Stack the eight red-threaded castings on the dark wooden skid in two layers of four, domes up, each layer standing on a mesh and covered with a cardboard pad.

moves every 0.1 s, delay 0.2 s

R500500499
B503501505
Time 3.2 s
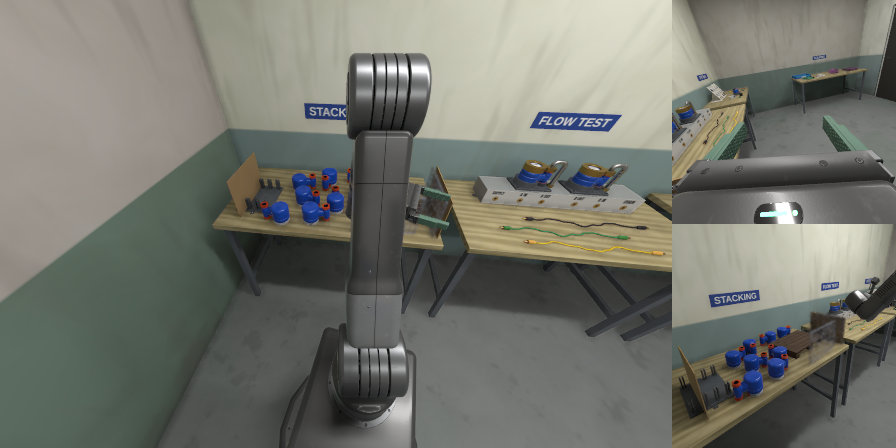C543 R575597368593507463463504407110e515521335 E516543

R500499499 B510502518
B520505536
B528508551
B533510560
B535510563
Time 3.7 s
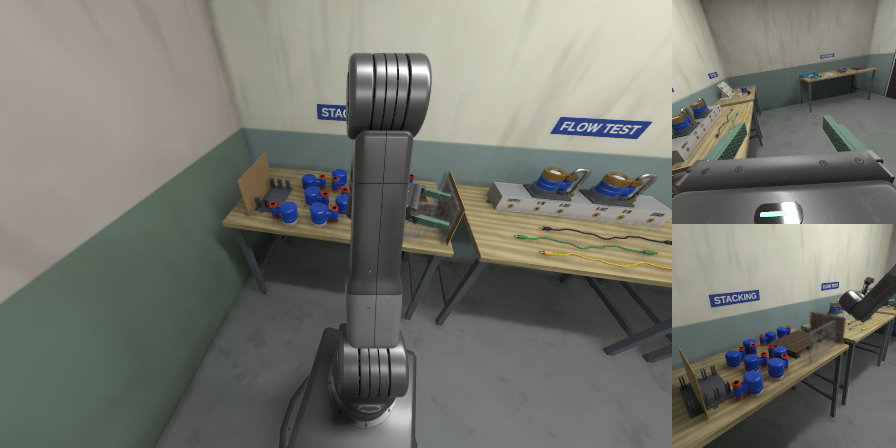C543 R575597368593507463463504407110e516521334 E516543

B534509562
B530508555
B523506542
B514504526
B506502512
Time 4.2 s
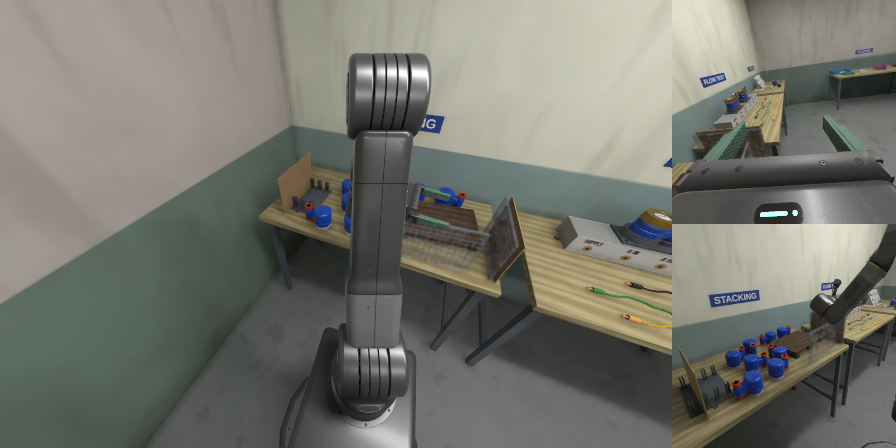C543 R575597367593507463463504407110e516521333 E516543

B507500512
B515498527
B525497545
B533498557
B536498563
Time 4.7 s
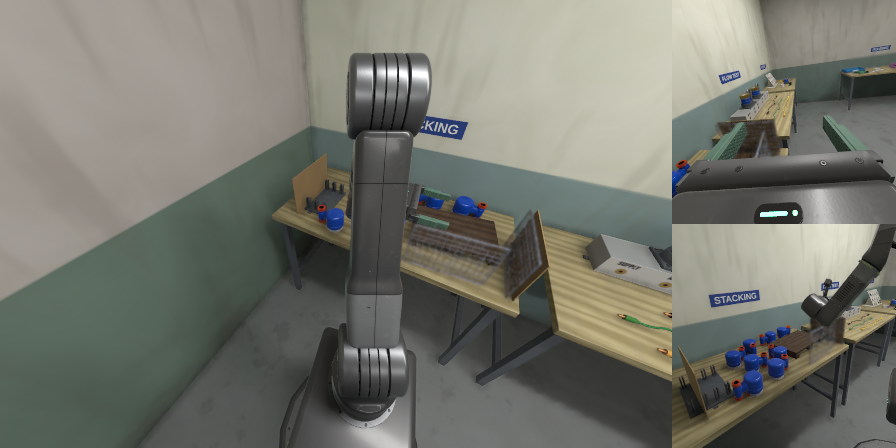C543 R575596368593507463463504407110e516521334 E516543

B536498564
B533498559
B528499549
B519499534
B509499517
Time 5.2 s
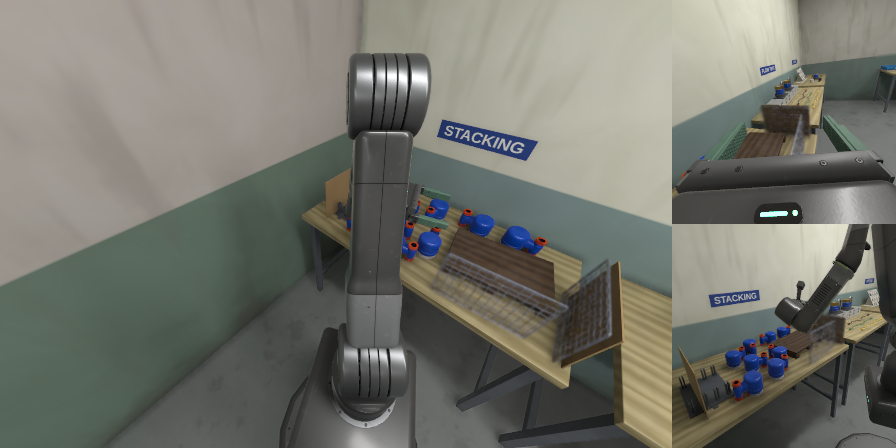C543 R575597368593507463463504407110e515521333 E516543

B505498510
B509495519
B519492537
B528489552
B533487560
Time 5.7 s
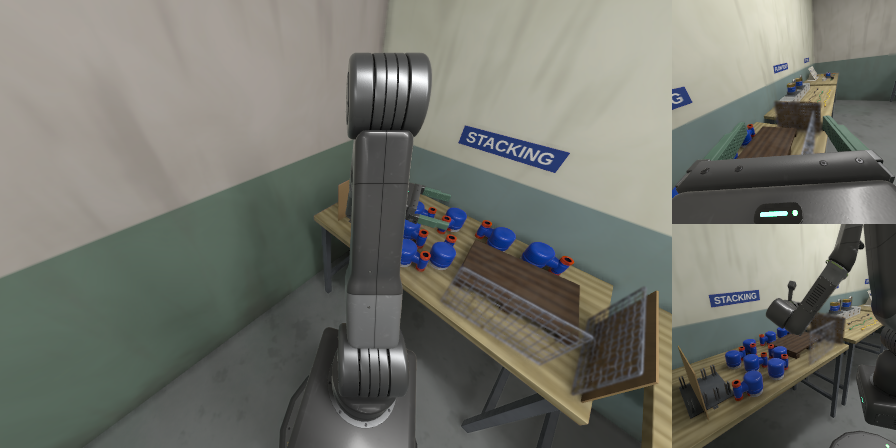C543 R575596368593507463463504407110e516521334 E516543

B534486563
B533486562
B529488554
B521491541
B512495524
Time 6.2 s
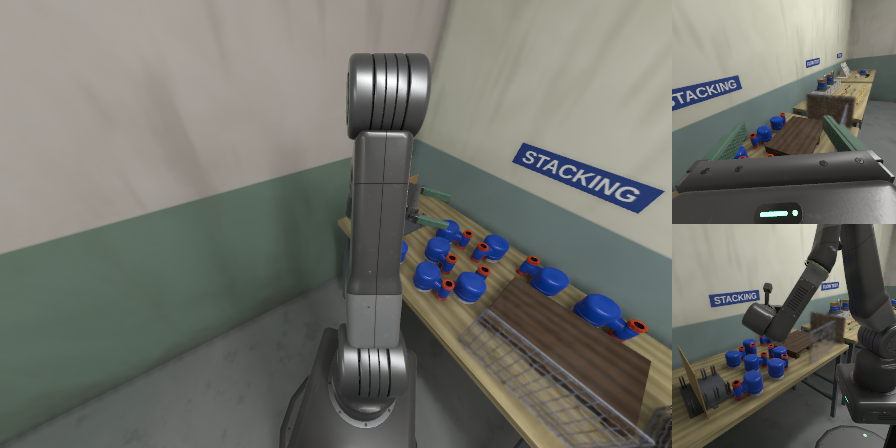C543 R575597368593507463463504407110e515521333 E516543

B505498511
B505495513
B512488529
B520482546
B525478558
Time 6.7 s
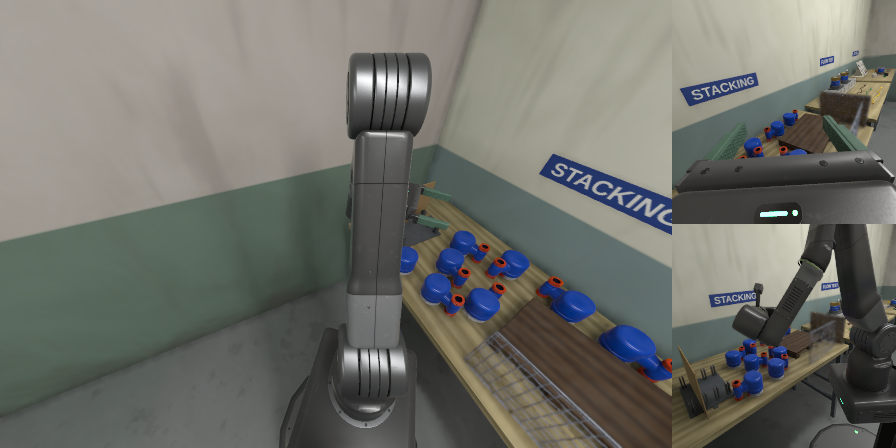C543 R575596368593507463463504407110e516521334 E516543

B527476563
B527476563
B525478558
B520482547
B513488531
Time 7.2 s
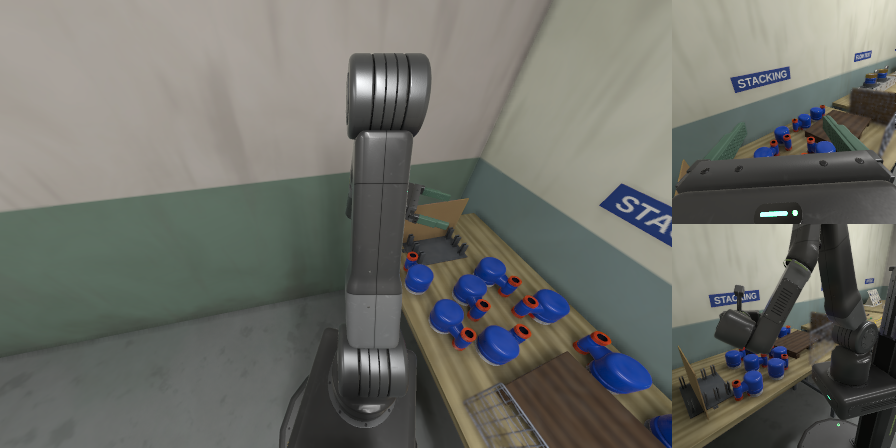C543 R575597368593507463463504407110e515521334 E516543

B505495514
hold
hold
hold
hold
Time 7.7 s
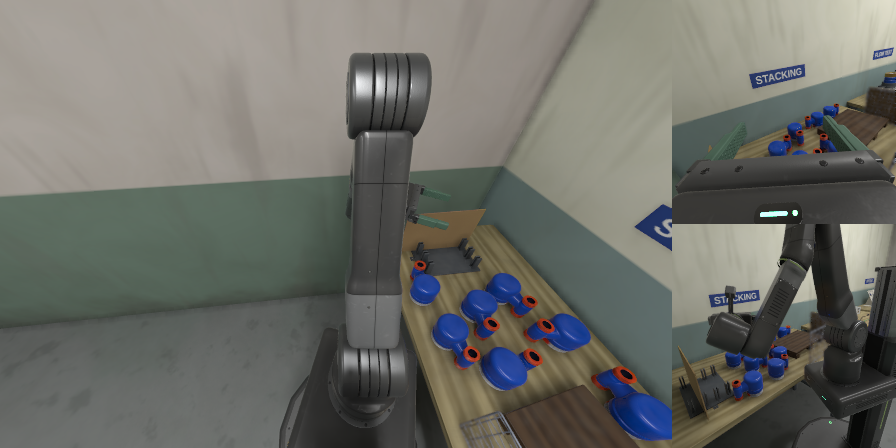C543 R575597367593507463463504407110e515521335 E516543

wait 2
E499500
E486501
E461504
E429507
E397509
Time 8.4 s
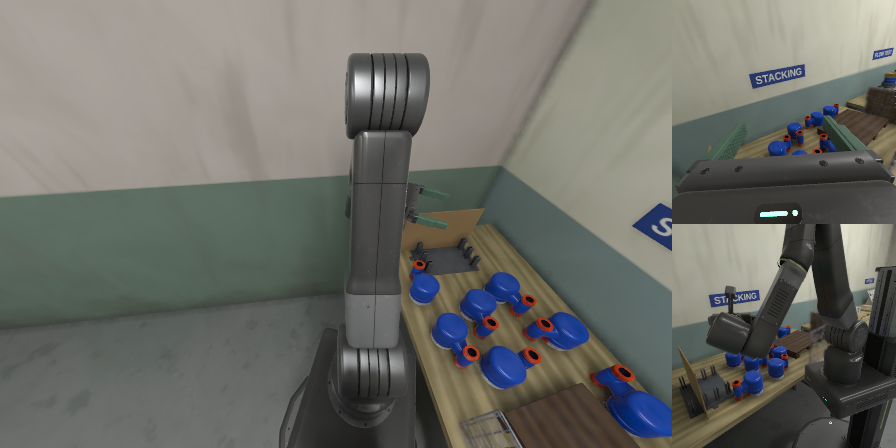C543 R573597369593507464464504407110e514521335 E515543

E373511
E357513
E354514
E362513
E381511
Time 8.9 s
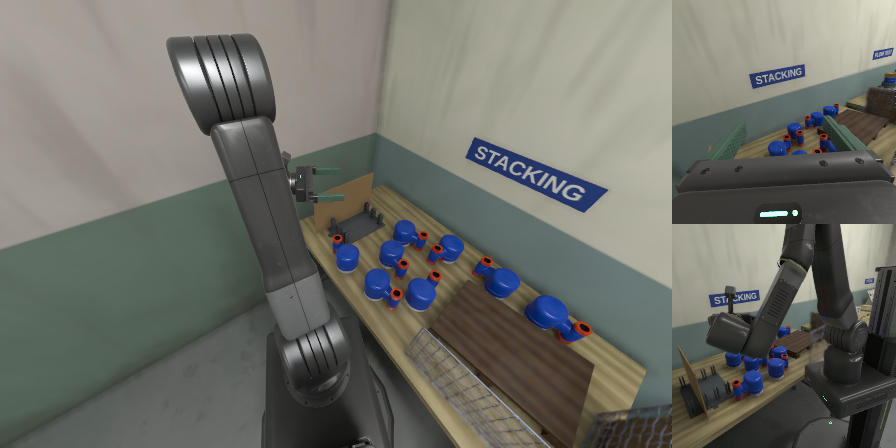C546 R491596388598507518518504402110e457520328 E484546

E410508
E445505
hold
hold
hold
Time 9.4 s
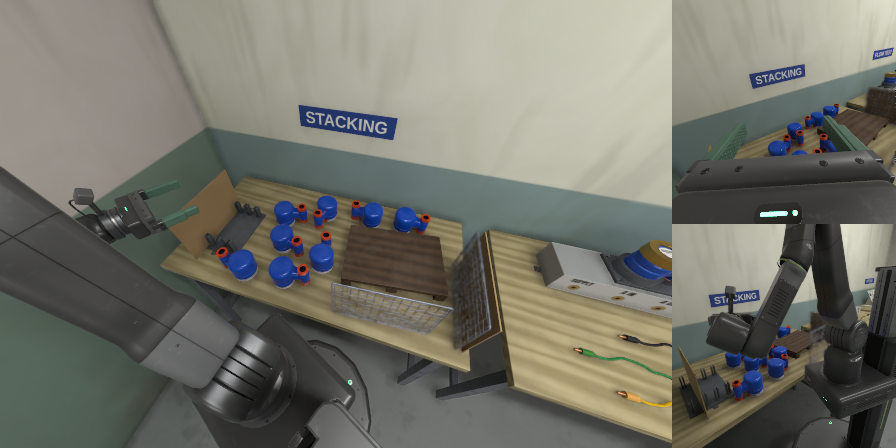C549 R403595356570507571571504429110e409519287 E449549

hold
hold
hold
R511501498499502502460
R523503495498505504460
R535505493497507506460
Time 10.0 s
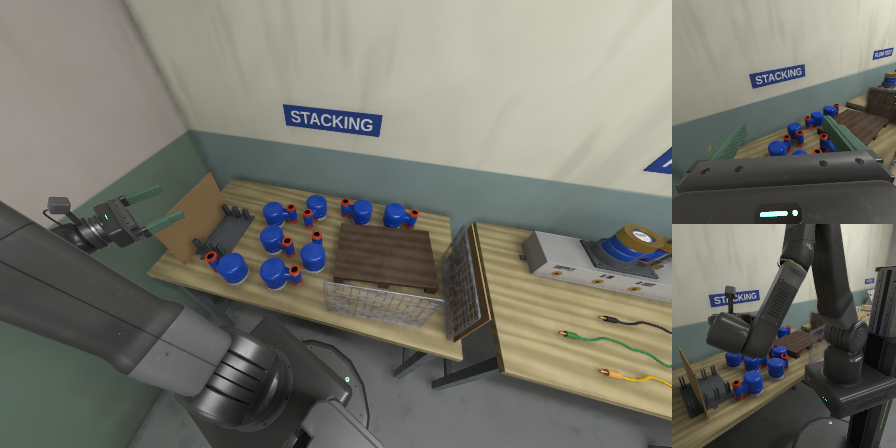C549 R399595352568507573573504432110e407519284 E447549

R543507492496508508500
R549508490495510509500
R552509488495511509460
R553510487495511509466
R553510487495511510500
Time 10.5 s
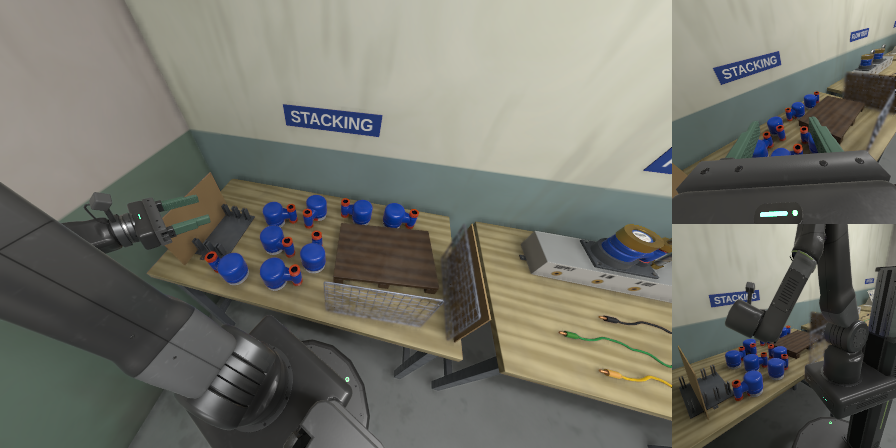C549 R421598348576522561561508421064e419514282 E447549

R552509487495512510500
R551509487495512510500
R551510486495511510500
R551510485496511510500
R550510484496512510500
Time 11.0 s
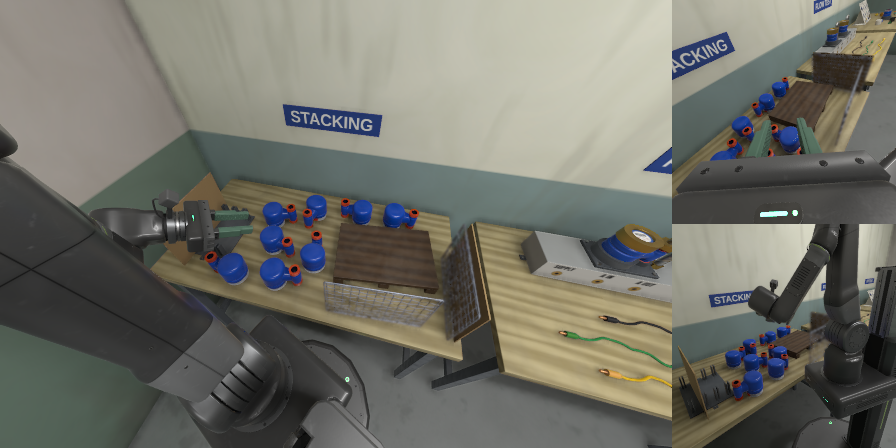C549 R449604341581541541540510409036e438509277 E447549

R549510484496512510500
R548510483496511509500
R548510483496511509500
R547510482496512510500
R547511481497512510500
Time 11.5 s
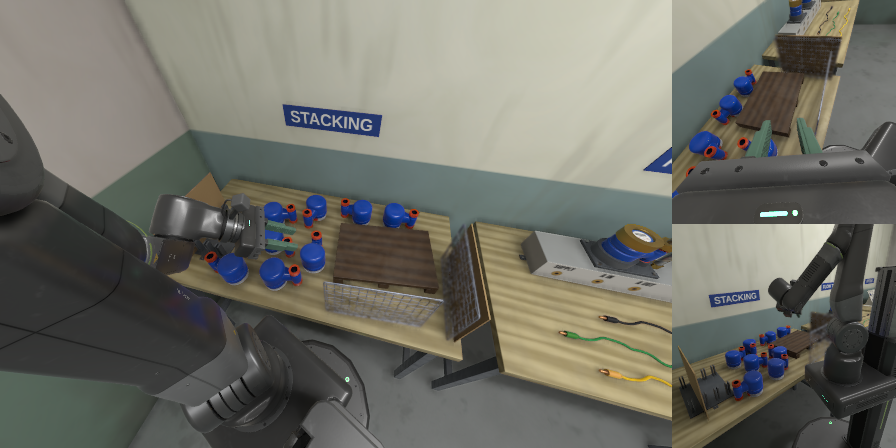C549 R477610332578559519518508402036e452507267 E447549

R546512481497511509500
R546512480497510509500
R545514479498510508500
R543516479498510507500
R535517483498508506500
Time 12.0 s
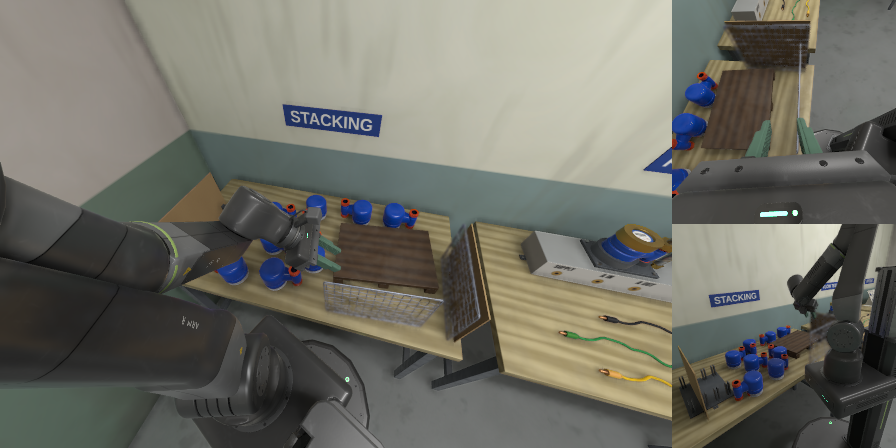C549 R503617321567574499495503400036e453507261 E447549

R526516488499505504500
R517513493499502502500
R509510496499501501500
R504506498
hold
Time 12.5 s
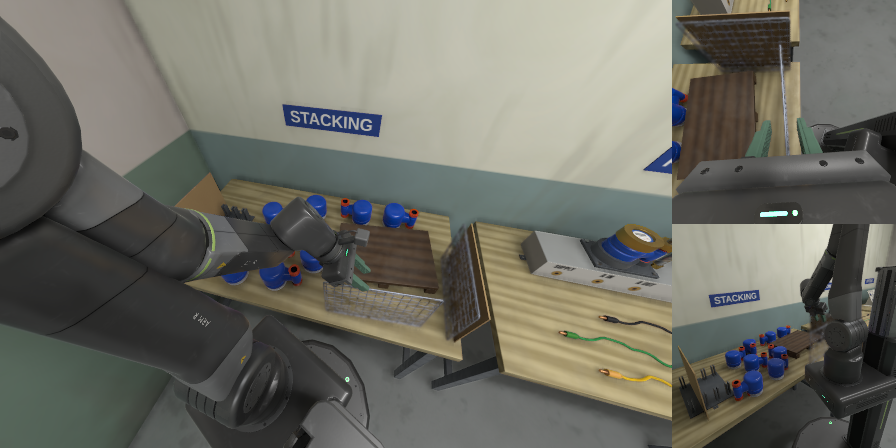C549 R518625314559580491484500401036e454507271 E447549

R500500500
hold
hold
R503508499
R507518499
R509525499
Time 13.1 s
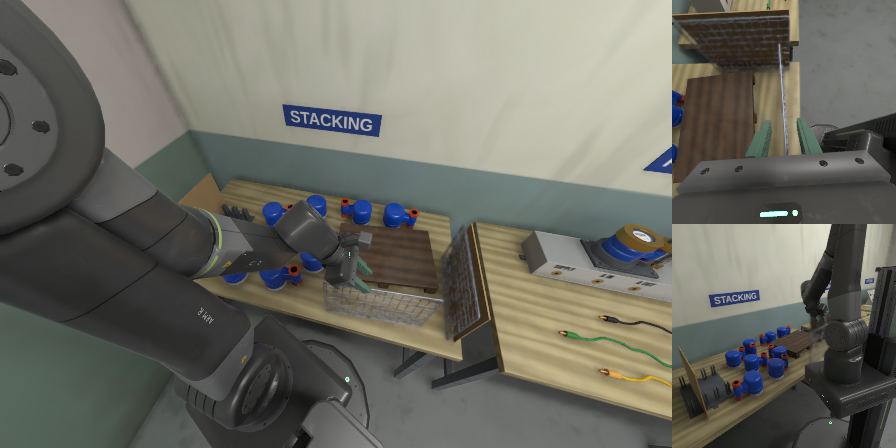C549 R519627314559580490484500401036e456507273 E447549

R510528498
R508524498501500500500
R505517499501500501464
R502509499
R501504499
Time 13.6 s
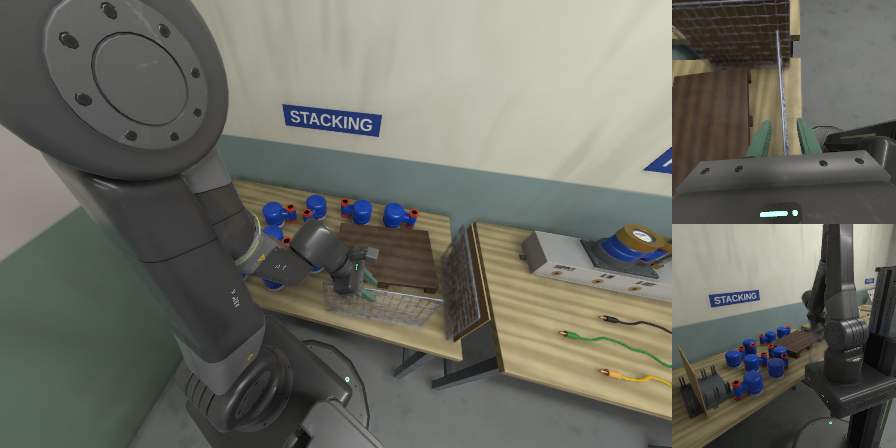C549 R524639313560580490484500401036e467510288 E447549

hold
hold
hold
hold
R499499500500500499500
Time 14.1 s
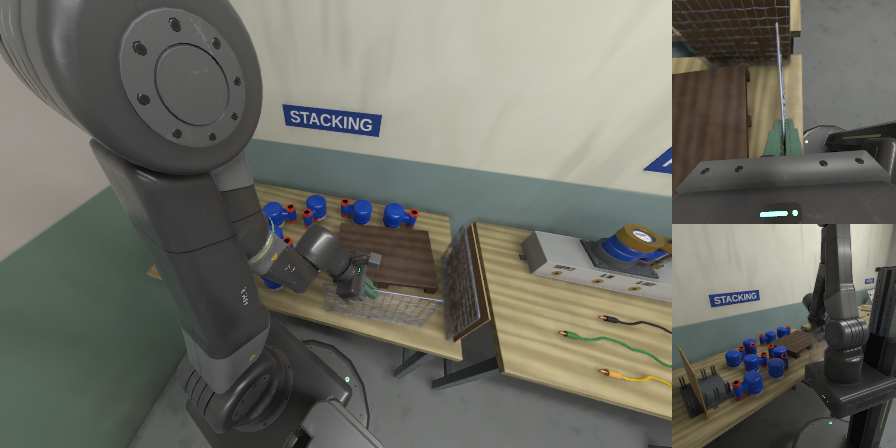C549 R525642313559580491484500401004e470511291 E447549

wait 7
R499494500
R499489500
R499482500501500500500
R501475501502500500500
R504470505507499502500
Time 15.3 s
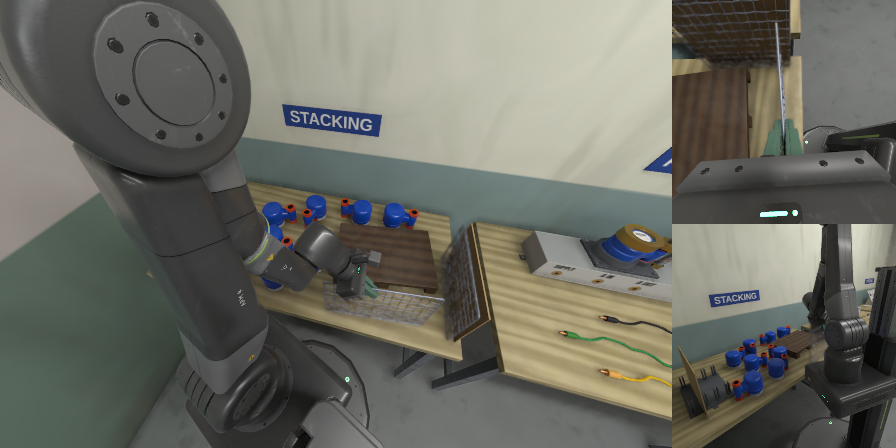C549 R525640313559580490484500401004e468510289 E447549

R508468509513498504500
R510471511516498505500
R511476512517498504500
R511484513518498503500
R511490513518498503500
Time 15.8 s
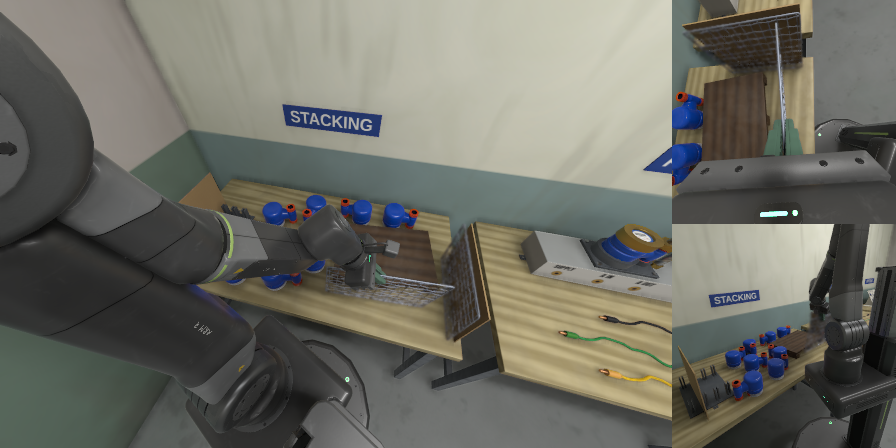C549 R528625316553584506486517402004e456507270 E447549

R511498513518497502500
R511506514519497501500
R510512514519498501500
R510516514518498500500
R509518516518500498500
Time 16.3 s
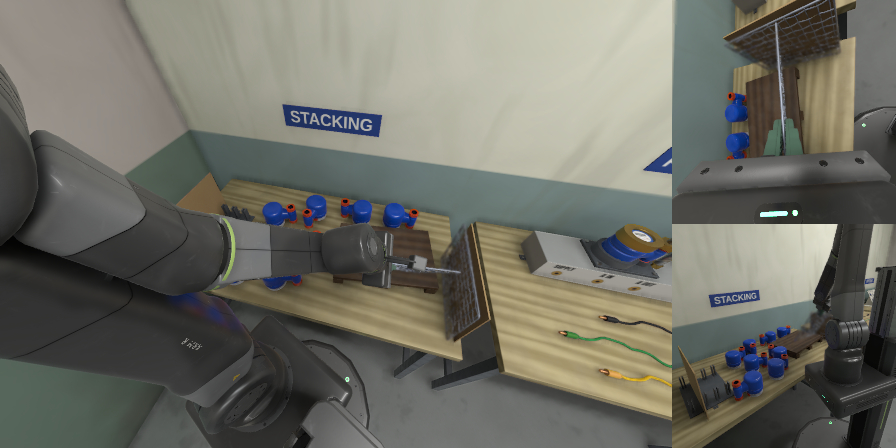C549 R535622324548579539489549414004e457507270 E447549

R507520518519501498500
R504522521519503497500
R502523524518505496500
R499523525516506494500
R498523525516506494500
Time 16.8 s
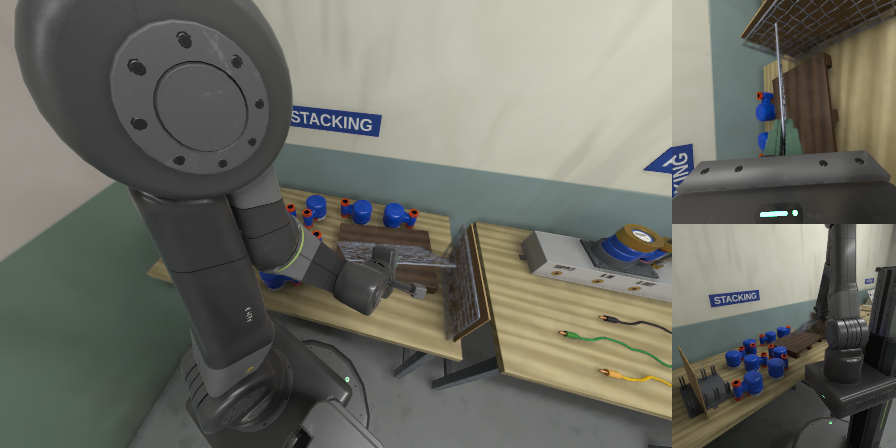C549 R539633334550558564490577437004e479513289 E447549

R497525525516507493500
R497526523516507493500
R496525520514505494500
R497524514511504495500
R498518507507503497500
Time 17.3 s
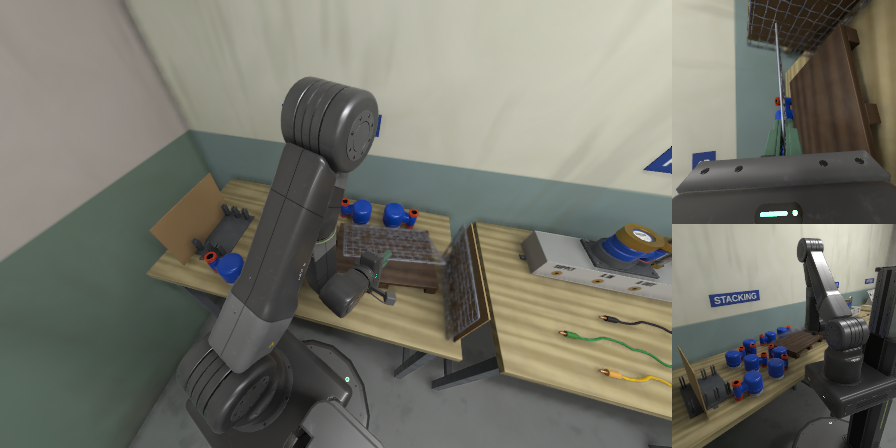C549 R539647347565531570494593464004e498539329 E447549

R498512503
R499506501502500499500
hold
R499500500
hold
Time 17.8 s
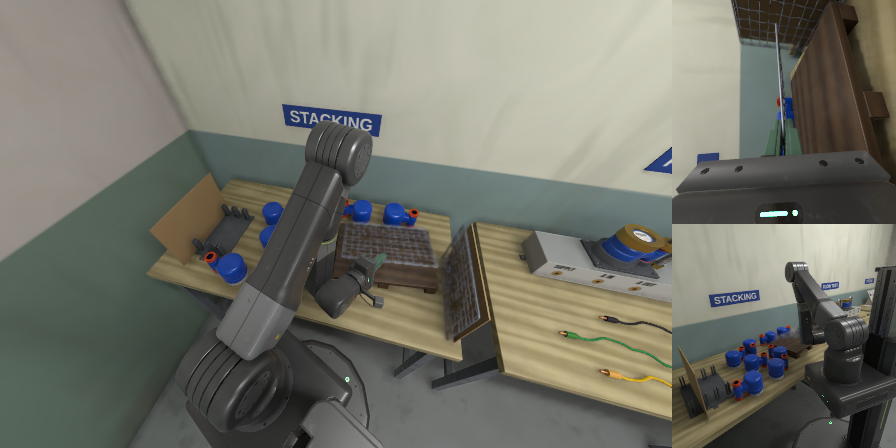C549 R538657351569520570498597475004e500559345 E447549

hold
hold
R500504500
R499509500501500500500
R499512500
R499511500501500500500
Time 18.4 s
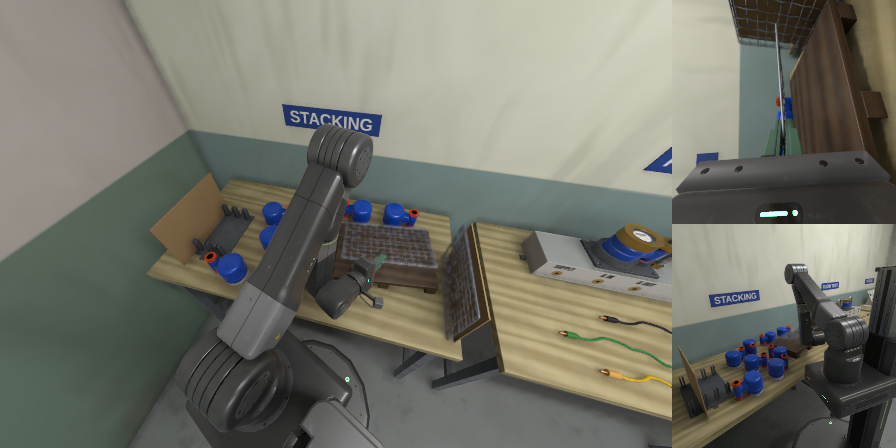C549 R538659351569520570497597475004e501561346 E447549

R499509500
R499506500501500501540
R499503500501500500540
R500501499500500500540
R499500499500500500540
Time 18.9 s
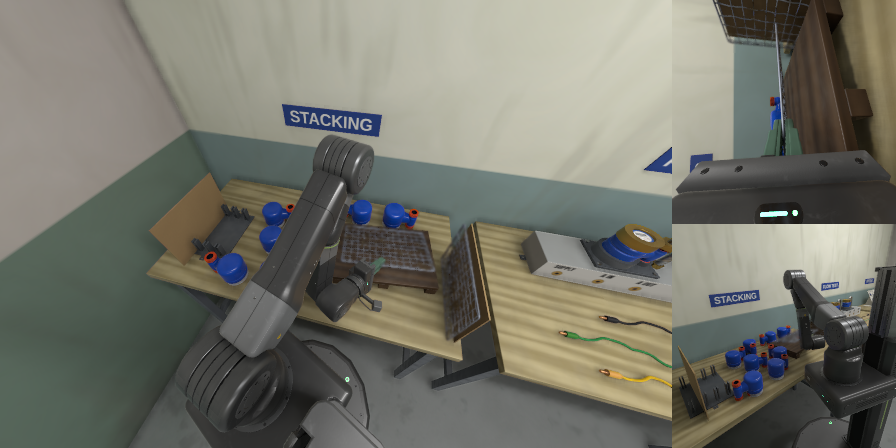C549 R538664351569521570496597475004e503568349 E447549

R499499499501500500533
R499499500
hold
hold
hold
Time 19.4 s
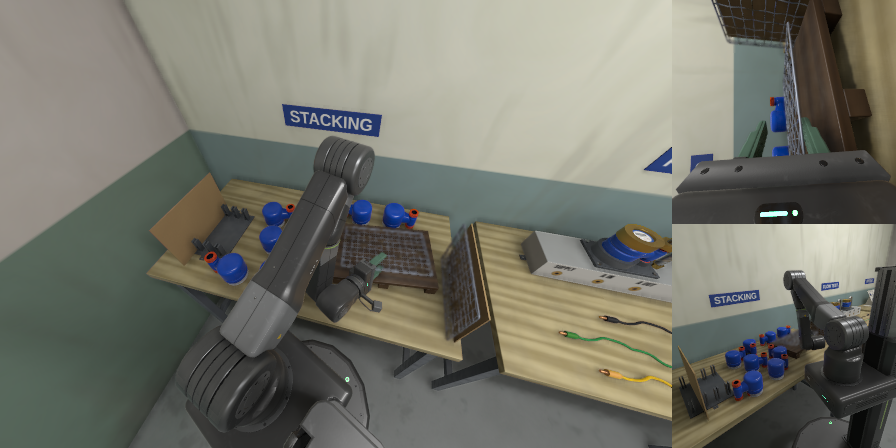C549 R538664351568520570496597476052e503568349 E447549

hold
R499500500496500499500
R499502500492500500500
R499503501490500501500
R500503501489500501500
R500502500488500501500
R499502496487500502500
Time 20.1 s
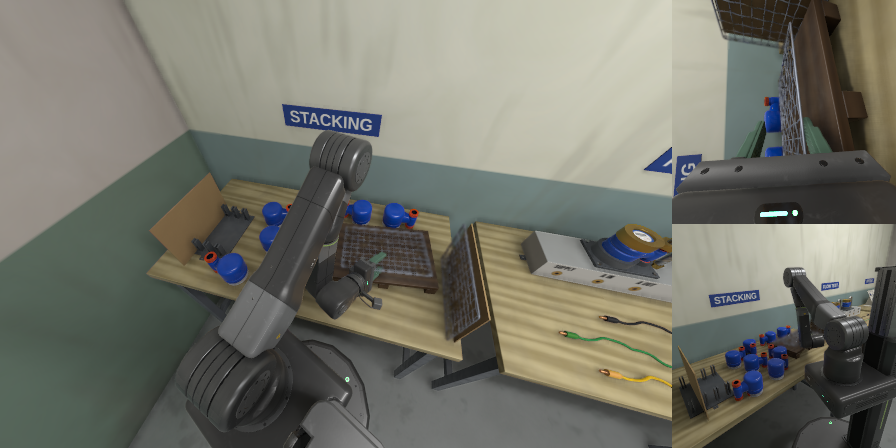C549 R538665352568527568496594466052e501564348 E447549

R496502479487500502500
R494501462486500502500
R495499467486500502500
R497498481488500501500
R498498492491500501500
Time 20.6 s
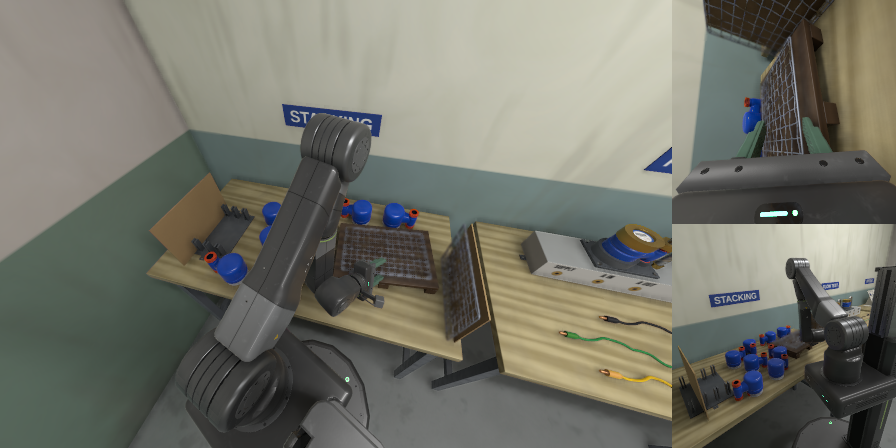C549 R537667343567545559493583444052e500553341 E447549

R499498497
R500499499499501500500
hold
R499499500
hold
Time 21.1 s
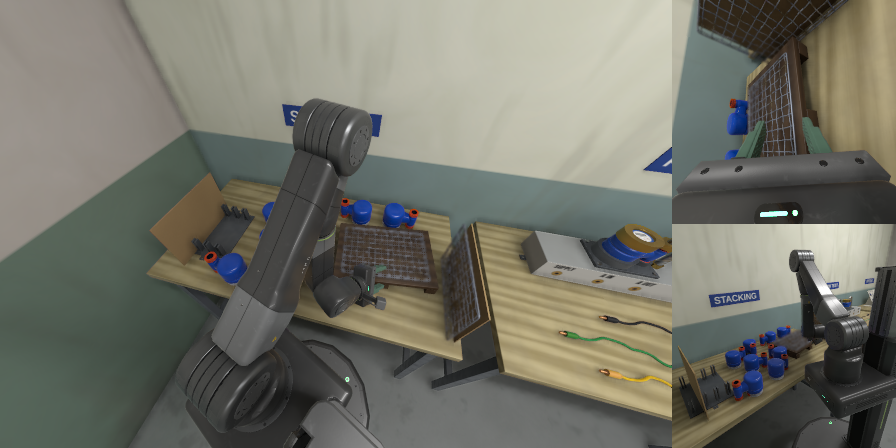C549 R537666338567554552492574434052e497546336 E447549

R499498500
R499492500
R500484501499499500500
R504479508498495501500
R509478516497491503500
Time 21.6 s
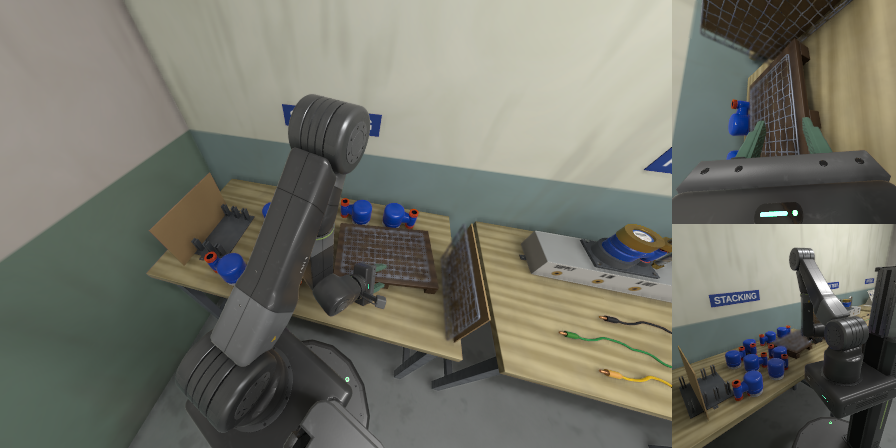C549 R537664338567554552492574434052e496544335 E447549

R514482522495488504500
R516487527494485504540
R516490530493484504540
R515490531492485504540
R514490534490486503540
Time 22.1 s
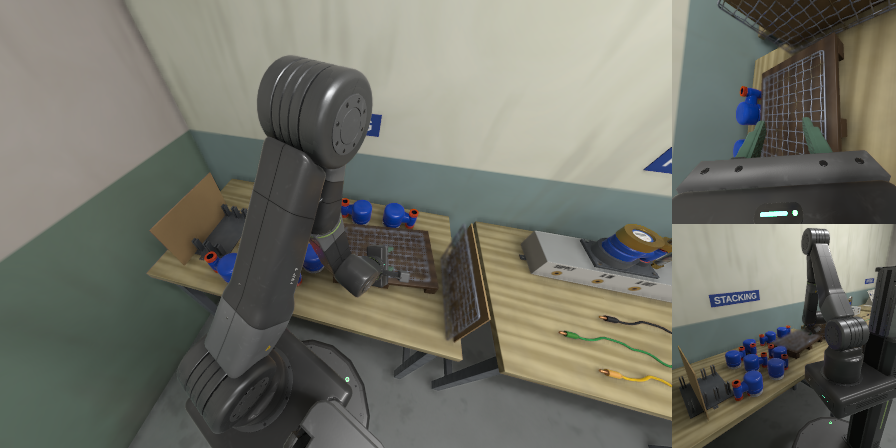C549 R544655350551562559503568427052e493529317 E447549

R513491536488487502540
R511491540486490500529
R508491543485493498500
R504492544485494497500
R502493543484496495500
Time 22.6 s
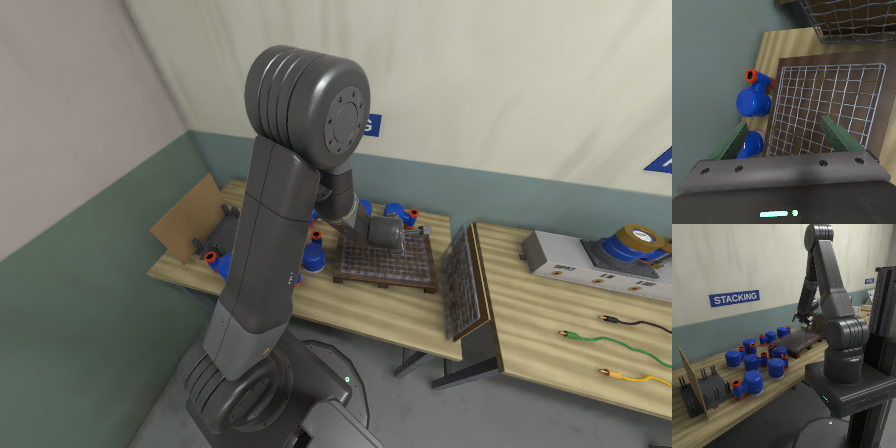C549 R551650370536577553518550416105e491526313 E447549

R502495542485497493500
R501497540487497491500
R500501537489497489500
R499504535491497486500
R498508531493497485500
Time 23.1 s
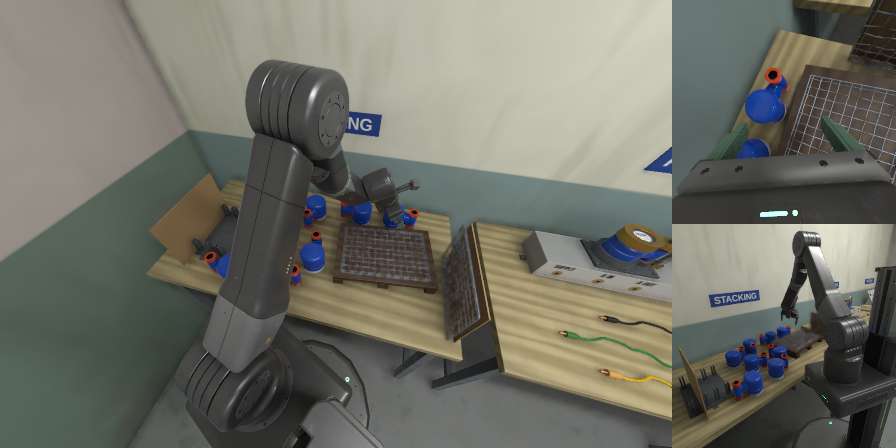C549 R553647394543584533529522407105e487531325 E447549

R498511528495496485500
R500514523497496487500
R502515518498497490500
R503513511499498493500
R502509506
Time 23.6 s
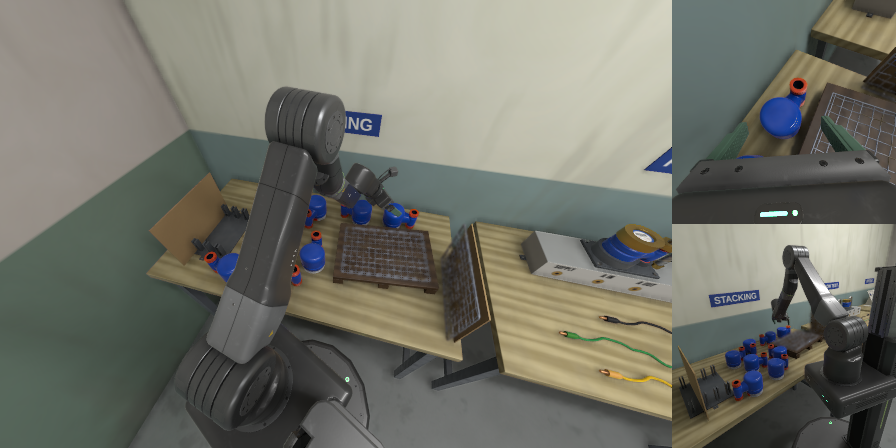C549 R553654409562574527538502407105e487542338 E447549

R501505502500499499500
R501502500
hold
hold
hold
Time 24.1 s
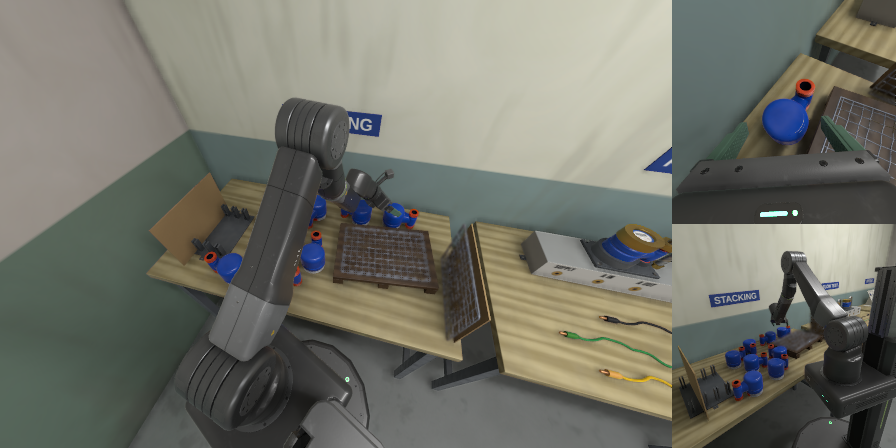C549 R554658412565571527539500408105e489548342 E447549

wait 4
R504508500
R509518502501500499500
R513527505
R515529506
R514529505
R512526505
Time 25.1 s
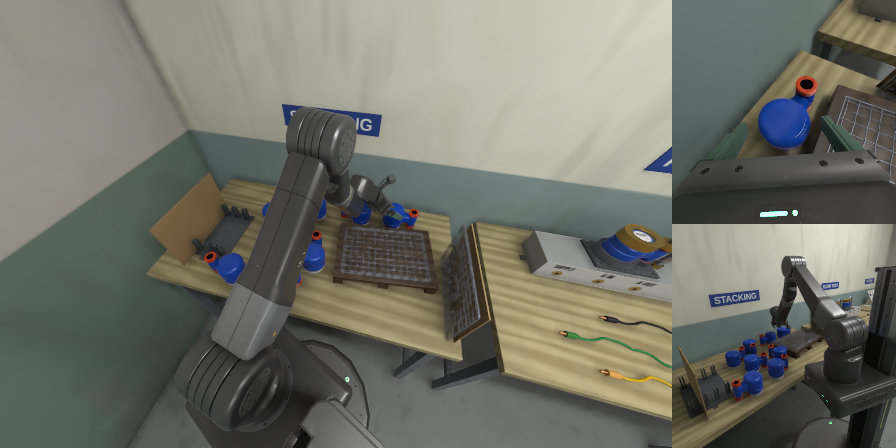C549 R558665413565570528539500408105e493554345 E447549

R510519504
R507512503500500500460
R504506501500501500460
R502503500500500500460
R500501500
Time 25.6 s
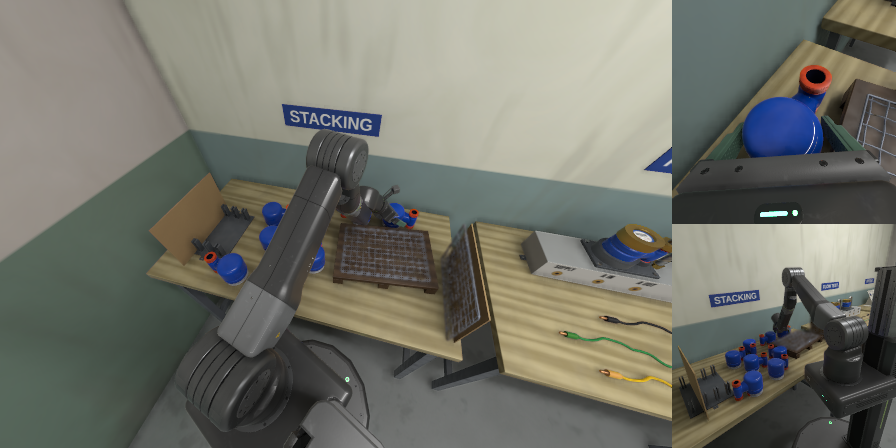C549 R564677415565570528539500408105e500565349 E447549

R500500500501500500460
R500500500500500500490
R500500500500500500490
R500500500500500500490
hold
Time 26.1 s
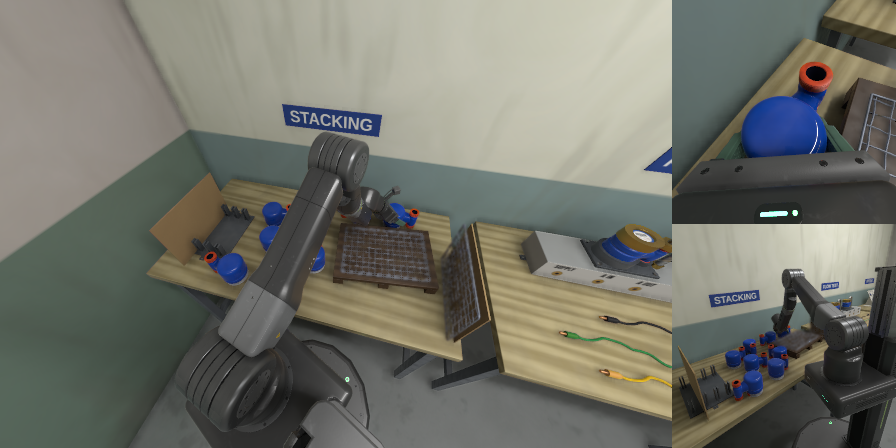C549 R565679416565571527539500408087e500566350 E447549

hold
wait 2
R500496499
R500491499
R500482500
R500473500501500498500
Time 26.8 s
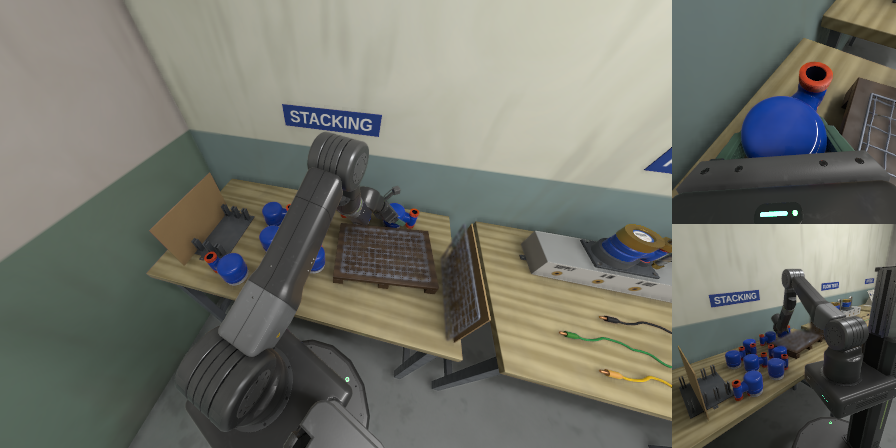C549 R565678416565571527539500408087e500566350 E447549

R498464500502499498500
R499462498502498498500
R500466489502498498500
R499474478501498499500
R499478467500498499500
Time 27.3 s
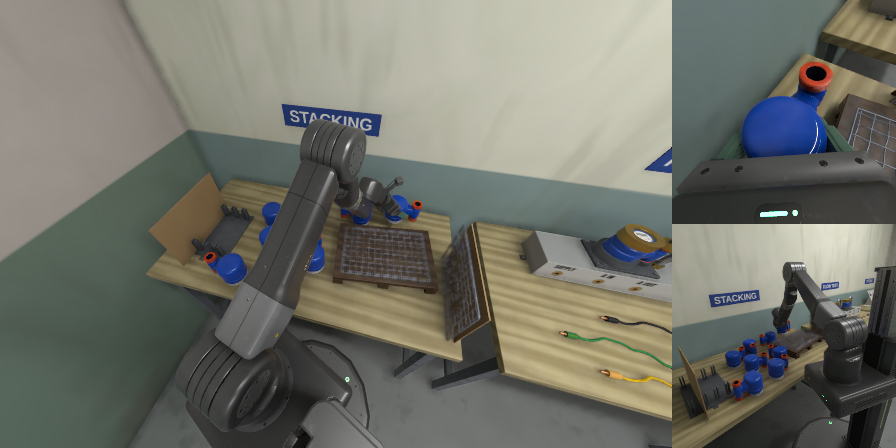C549 R565666416565570530540502408087e497557345 E447549

R498483459
R497488454499499500500
R497493453498498500500
R498498460
R498503469499499500500
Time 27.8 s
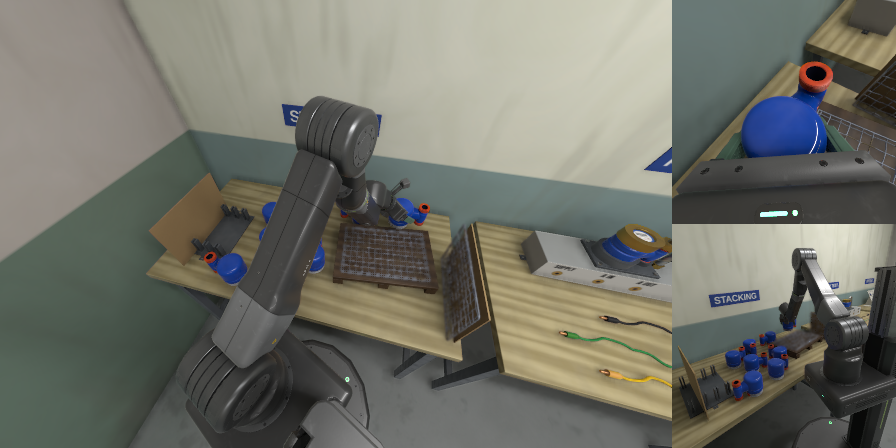C549 R565656398564570532543502410087e499543331 E447549

R498505481
R499505489
R499503496
hold
R498497499
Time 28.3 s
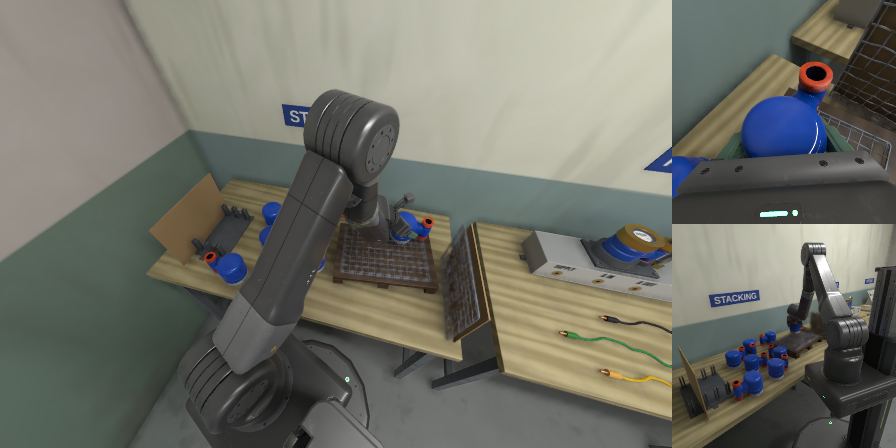C549 R564659384563571532545501411087e504539323 E447549

hold
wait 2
R498501499500500498500
R497505499
R497508498499499498500
R497507498
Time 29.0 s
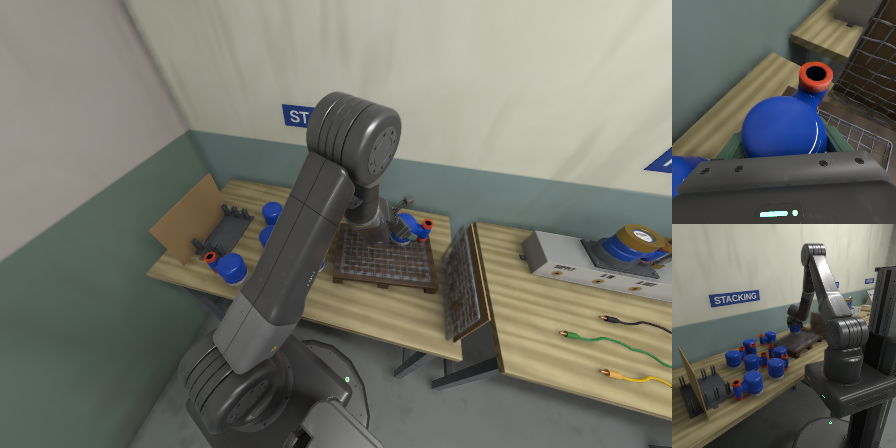C549 R564660384563570532545500411087e505540324 E447549

R498505499
R499505500500500500514
R499503499
hold
R499501499
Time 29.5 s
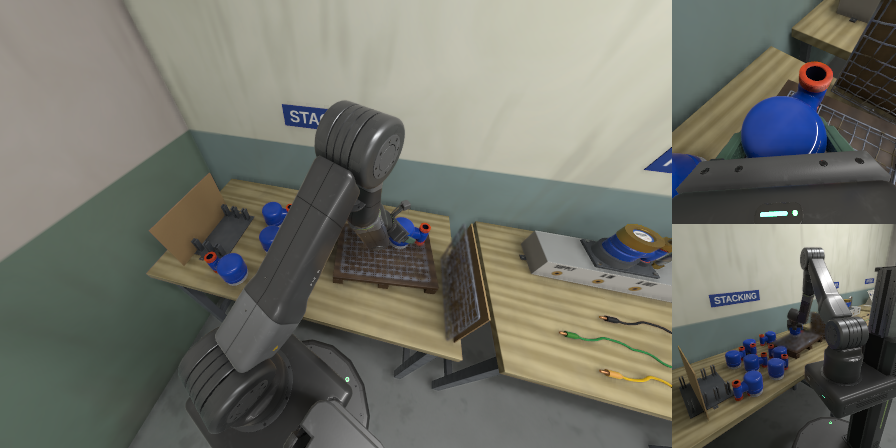C549 R564665384564570532546499411087e507544326 E447549

hold
hold
hold
hold
R495491498
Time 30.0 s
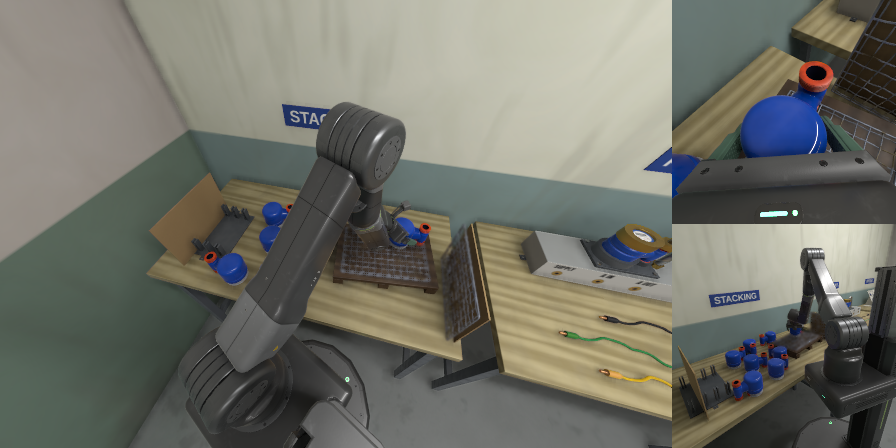C549 R564666384564570532546499411101e508544326 E447549

R491481495
R486471493
R483464493
R482464497499496501500
R482469503497491502500
R486478509496487502500
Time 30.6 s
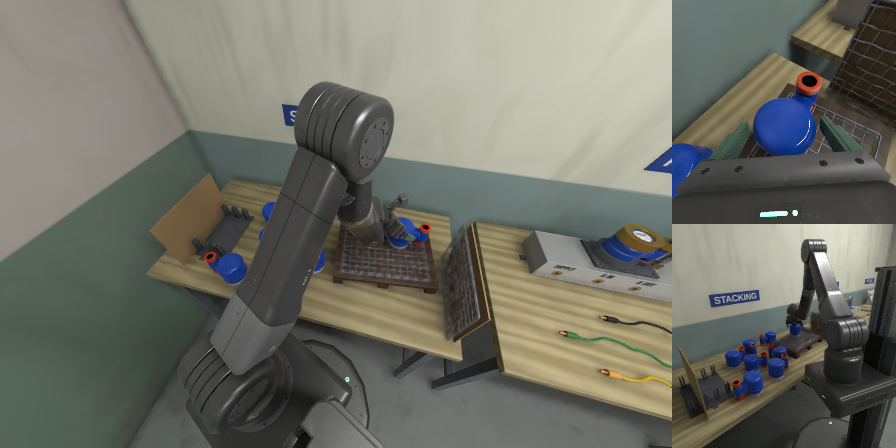C549 R559654381564570532546499411101e500535321 E447549

R488487515496484503500
R489493517496482503500
R490495517496482503500
R490498516496482503500
R490500516497481502500
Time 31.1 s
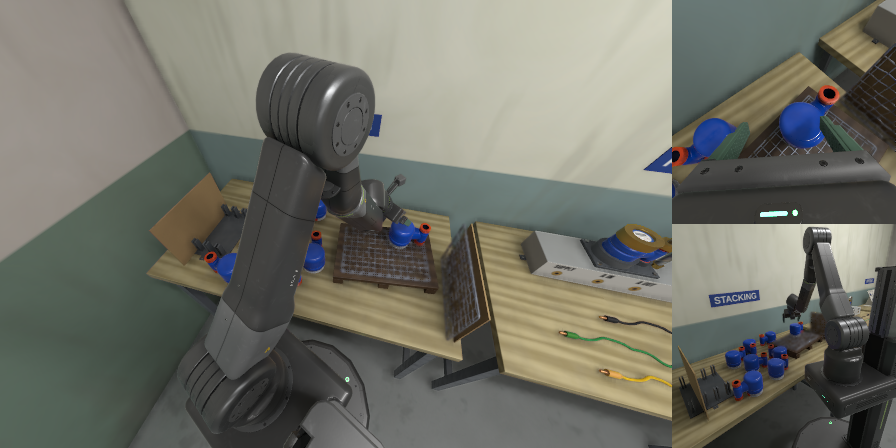C549 R551644387551575542567496426101e493527315 E447549

R490500515497481502500
R490500515498482502500
R489502514499482502500
R488503514500481502500
R488503513500481502500
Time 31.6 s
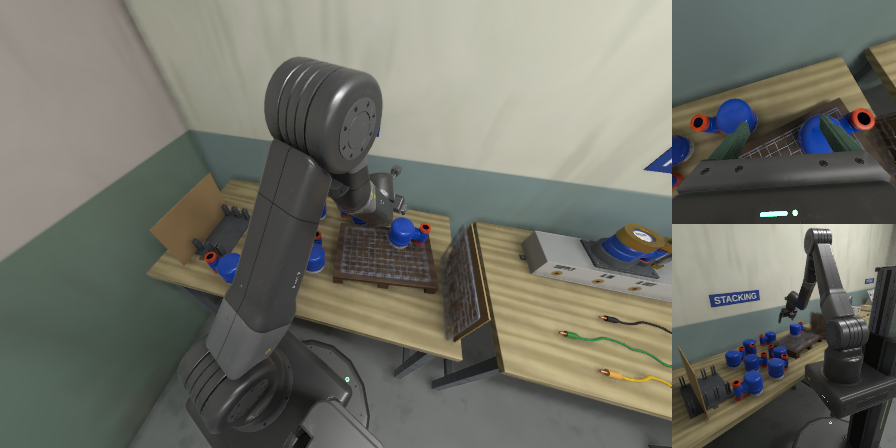C549 R546644396531580551589496454101e496529315 E447549

R488504511500482502500
R488506510501482502500
R488506510502481501500
R487506510502481501500
R486508509502482501500
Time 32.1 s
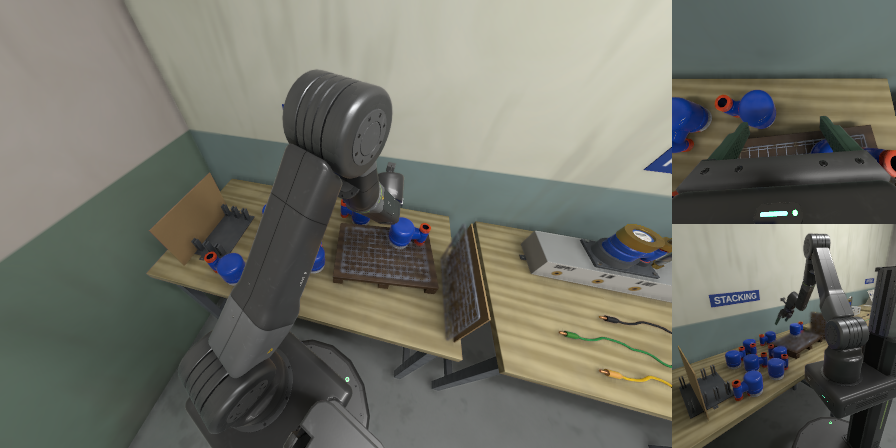C549 R540647403508581558599499488101e500533318 E447549

R486510509503482501500
R486511509503482501500
R487512509503485501500
R488514508502488501500
R491513507501492500500
